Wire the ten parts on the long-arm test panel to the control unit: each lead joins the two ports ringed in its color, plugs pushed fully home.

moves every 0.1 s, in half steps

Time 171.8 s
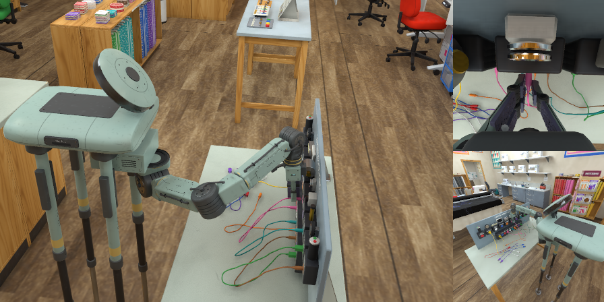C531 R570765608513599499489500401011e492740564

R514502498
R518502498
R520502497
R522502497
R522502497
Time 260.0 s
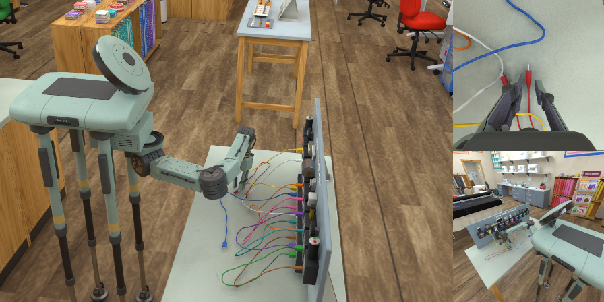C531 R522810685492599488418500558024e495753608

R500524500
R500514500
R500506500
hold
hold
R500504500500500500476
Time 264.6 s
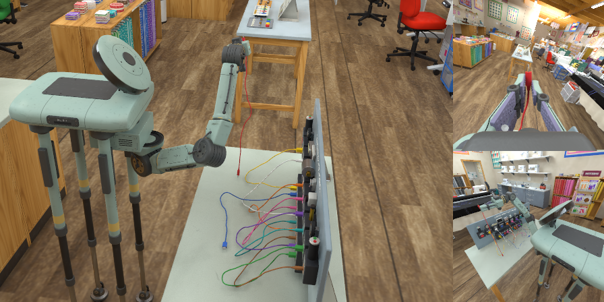C531 R523664725522516596595474483011e491726616

R526594468476512542500e476502471
R529606449472518546500e484512472
R529612435468522549500e486514474
R532616425467526551500e475508469
R532610425468530549500e470500470
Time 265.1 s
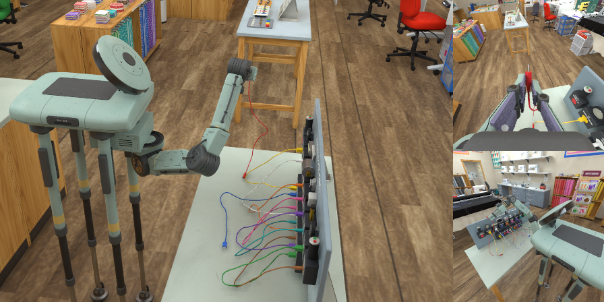C531 R531693709525550583593510466011e485729608

R530610425468532545500e483508478
R530610425468534543500
R532612423465538541500
R530610423465540537500
R530608423464542533500e489500491
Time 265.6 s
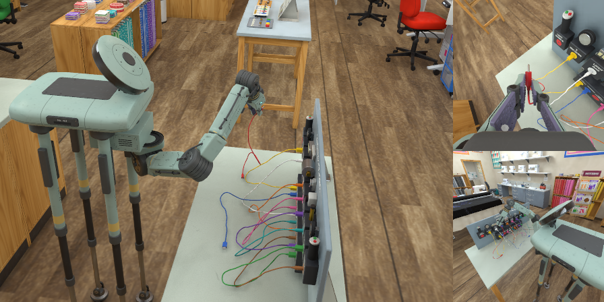C531 R539723689524580554568526432011e479730602

R532610423464544531500
R532610423463546527500
R530608423463548523500
R529608421464548519500e484482498
R531608421468548517500e488484500
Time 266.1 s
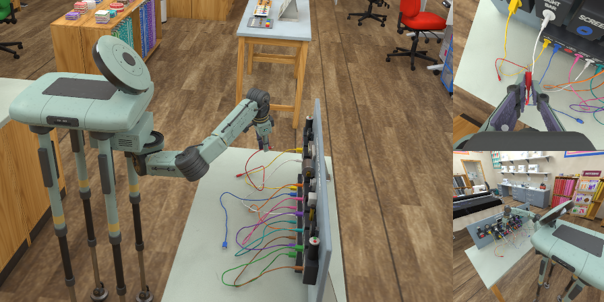C531 R547752668518597516526510404011e476729601

R534606423475548512500e499508494
R538606428483546506500e514544486
R546612437490542503500e518554485
R552610450496534501500e517548490
R559608461498524498500e522550495
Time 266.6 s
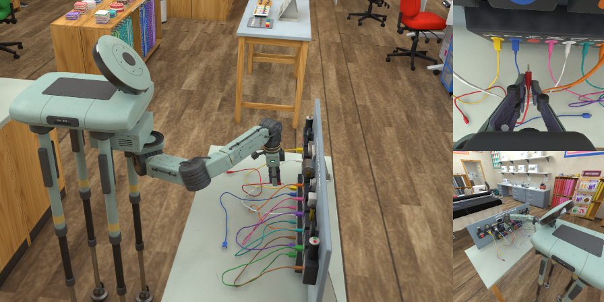C531 R559781651515599498489500401011e479737598

R561598475500510498500e529546504
R553580487
R538552495
R522526501
R508508501
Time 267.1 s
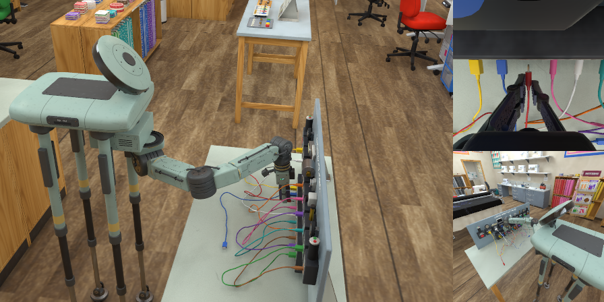C531 R569797648516599498486500401011e485747599

hold
hold
hold
hold
hold
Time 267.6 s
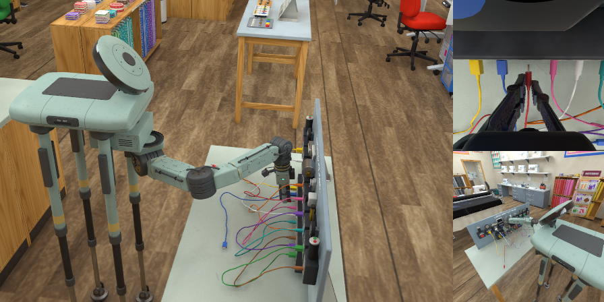C531 R569797648516599498487500401011e485747599

hold
R504500501
R506500503
R510500503
R510500499
